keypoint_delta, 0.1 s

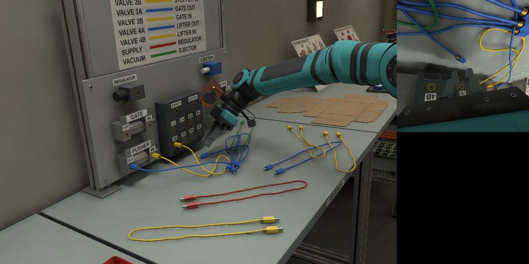R -2 416 1163, -64 75 -14, 21 0 -98, 23. Camera 472, -2 31 95, 100 7 0

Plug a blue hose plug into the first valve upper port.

R495509512500501475512501479
